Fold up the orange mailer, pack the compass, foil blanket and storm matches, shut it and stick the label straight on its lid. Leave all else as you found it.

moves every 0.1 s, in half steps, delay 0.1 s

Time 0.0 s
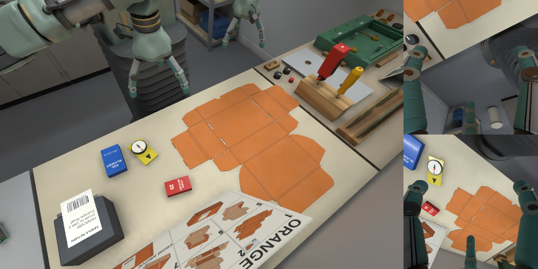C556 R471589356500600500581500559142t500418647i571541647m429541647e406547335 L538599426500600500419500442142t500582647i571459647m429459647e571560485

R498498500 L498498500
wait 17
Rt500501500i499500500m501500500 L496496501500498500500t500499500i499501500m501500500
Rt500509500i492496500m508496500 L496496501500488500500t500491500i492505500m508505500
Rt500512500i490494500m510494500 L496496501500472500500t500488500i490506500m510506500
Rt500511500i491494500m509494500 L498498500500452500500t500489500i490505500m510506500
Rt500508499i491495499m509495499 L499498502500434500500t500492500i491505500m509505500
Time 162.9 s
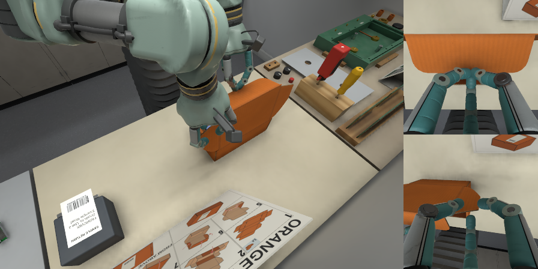C556 R504587311515598509401515496027t500478647i519511646m481511646e431533337 L524586351520593470452482414000t500508646i505496646m493497647e562523419

L522412487523500517500t500484491i481511486m520511485
L535414500516502517500t500496496i494504494m508504493
L557432517512502516500t500507500i505497500m496497499
L583452532508502517500t500516500i515492501m487492500
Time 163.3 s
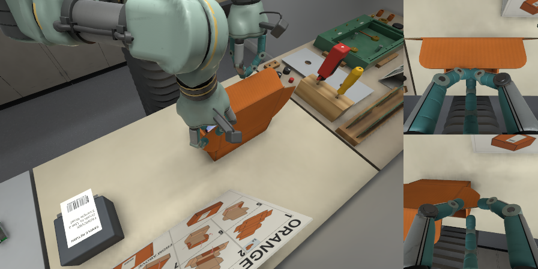C556 R504587311515598509401515496027t500478647i519511646m481511646e431533337 L529573350511597481453488412000t500508645i506496645m493497645e561517421

L604474539506500519500t500514501
L617488543507500521500t500509501i510495501
R499498506 L616504541509502521500i504498501m496497501
R497498507 L610522532509502521500
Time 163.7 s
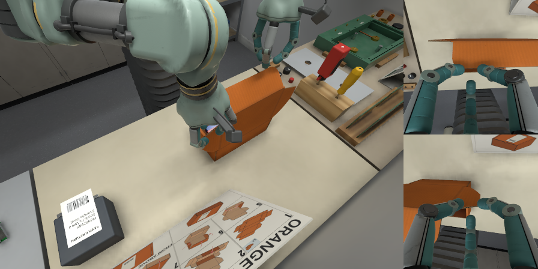C556 R504587312515598509401515496027t500478647i519511646m481511646e431533337 L546570356500599485454486412027t500522646i518489646m481490646e571519431

R493498512 L599544518508502519500
R488498517 L587568502506502519500
R486498520 L572576493506500515500
R488498519 L557572489505500511500
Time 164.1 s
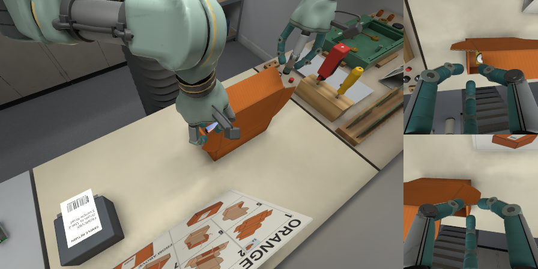C556 R503587313515598509401515496027t500478647i519511646m481511646e430533336 L560578358490599489455485412028t500522647i519489647m481489647e577525435

R491498514 L537554491504500507500
L519530495
hold
hold
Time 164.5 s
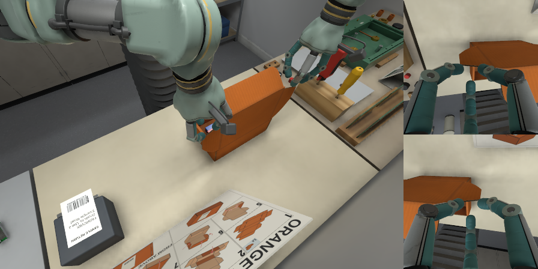C556 R502587315515598509401515496027t500478647i519511646m481511646e427532336 L566587357485598491455485412028t500522647i519489647m481489647e578532433

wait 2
L499498502
hold
R501506498500502500500 L501506498500498500500
R507520488500506500500 L508520490500492500500
R510534483t500503499i497499499m503498499 L511534485t500498500i497502499m503502499
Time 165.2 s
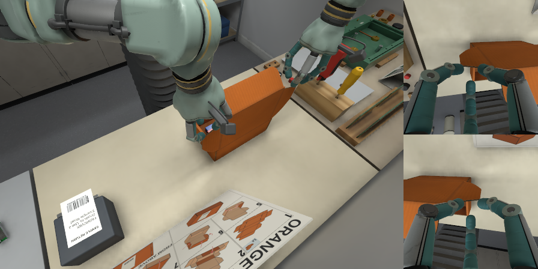C556 R502587315515598509401515496027t500478647i519511646m481511646e428533336 L567587356485599491456485411028t500522647i519489647m481489647e578533432

R509544488t500506497i493496497m507496497 L507544488500494500500t500494498i492504497m507504497
R503546495500502500500t500501500i499500500m501500500 L503544495500496500500t500499500i498501500m501501500
R498538500500502500500t500503499i497498499m503498499 L499536502t500497499i496502499m504502499
R497526505t500500502i500500502m499500502 L497526505t500499501i500500501m500500501
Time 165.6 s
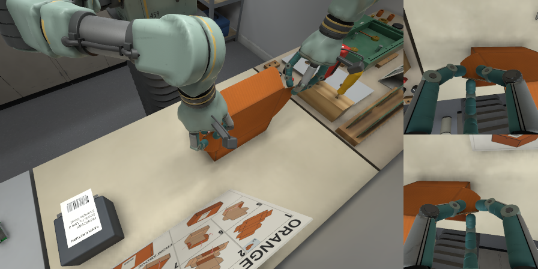C556 R504595313515598509401515499020t500482646i515509645m485509645e429538335 L568595354486599491459486410020t500519646i515491646m485491645e579538431

R497512505t500503501i498499501m502499501 L497512505t500501501i501500501m499499501
Rt500500501i499500500m500500501 L497504505t500498499i497502499m503502499
Rt500505498i494496497m506496497 Lt500498501i499501501m501501501
Rt500502499i498499499m502499499 Lt500497499i497502499m503502499
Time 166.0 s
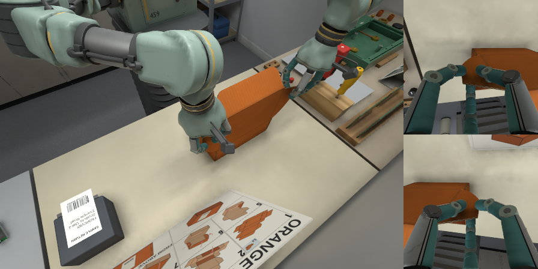C556 R504597313515598509401515499017t500484647i514508646m485508646e429539335 L568597354486599490459485410019t500518646i515492646m485491646e579539431

Rt500505498i495497498m505497498 Lt500495498i494503497m506503497
Rt500506498i493496497m507496497 Lt500499500i498501500m501501500
Rt500507497i492495496m508495496 Li502499501m499499501
Rt500503499i496498498m505497498 Lt500499502i499500502m496498502
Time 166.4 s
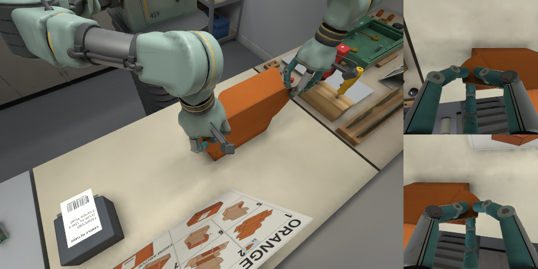C556 R504597313515598509401515499007t500488645i510505644m490506644e429539335 L568597354486599490459485410009t500514645i510494645m489494644e579539431

Rt500503499i495499498m506497497 Lt500497501i498501501
R497496505 L497498505t500495500
Rt500504498i495499498m507496496 Lt500495500i496503500
Ri494499498 Lt500495500i495503500
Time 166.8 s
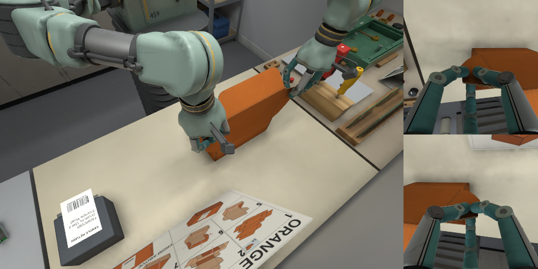C556 R504597313515598509401515499003t500491644i508503643m491505644e429539335 L568597354486599490459485410010t500512647i510494647m486492646e579539431

Rm508495496 Lt500495500
Lt500499499i498501499m501501500
Lt500495497i494504496m506504497
Lt500496499i496502499m503501500
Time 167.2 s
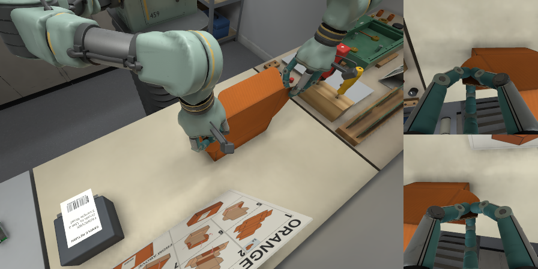C556 R503597313515598509401515499002t500491644i507503644m491505644e429539335 L568597355486599490459485410005t500508647i507496647m486492646e580539431

Rt500504499 Li497502500m503502501
Lt500499499i497502498m501500500
Ri494499497 Lt500496497i493505495m505503497
Rt500504498i493499497m509495495 Lt500495496i492505494m506504495
R499498502 Lt500493497i491506495m507504496
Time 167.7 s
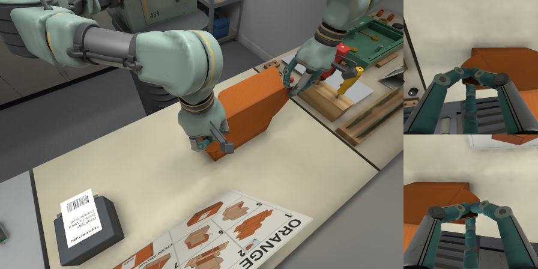C556 R503597313515598509401515499002t500492645i507503644m491505645e429539335 L568597355486599490459485410002t500507646i506496647m489494646e580539431

hold
Li491506495
R497498505500504500500 L497496503500496500500
R496498507502512501500 L495496505502488501500t500493496i490506494
R493498512502522501500 L492496510502478501500m507504496
R492498516502532501500 L487496515502468501500
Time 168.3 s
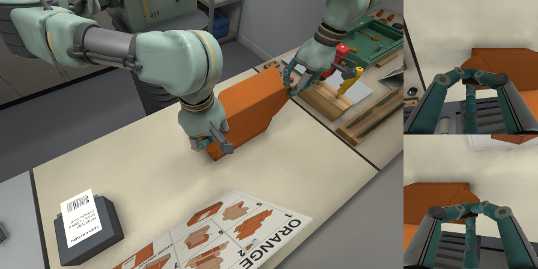C556 R503597313515598509401515503002t500492644i507503644m491505645e428539335 L568597355486599491463486408001t500506646i506496647m489494646e580539432

R489498525502544500500 L482496521500456502500
R487498534502556500500i493500497m509494495 L475498524500446502500i489507493m508505496
R489498542503564497500i492500497 L467498526499436504500t500493496
R490500545505572495500m508493495 L461500526497430507500t500492496i487507492m509507495
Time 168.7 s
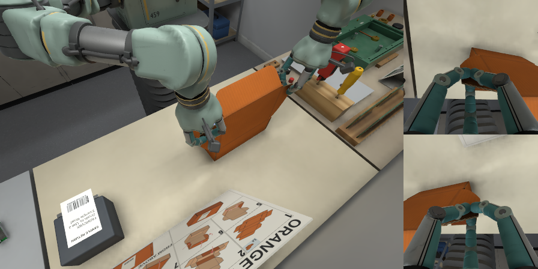C556 R502597316516598507404514523002t500492644i508503644m492506645e425539334 L566597357487598488482486403001t500506646i506496647m490492645e582539435

R497500548508574492500i491500496 L458500522496426509500i487507492m507508495e520528526
R501502549512574489500m507491495 L455500519493428514500e520532524
R507504548515572484500 L454502513490428519500e520538524
R511506547517570477500t500503499 L453504509487430526500e521542528
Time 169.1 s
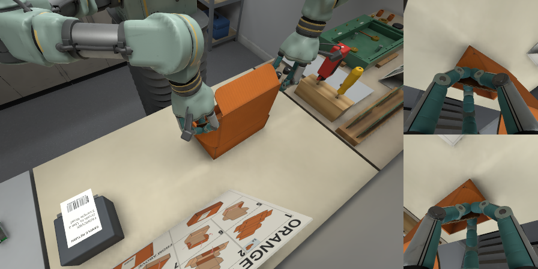C556 R501597324523597503425516564001t500492644i507504644m492506645e417541333 L559598361489597480527484405001t500506646i506497647m493491645e586543441

R512508542520568473500t500504498i494497497m507494496 L454508507484432530500e522550532
R512512540523564468500 L454510507482436535500
R509518539522554464500 L459516508478444536500
R505522538521544460500 L462522511473456535500
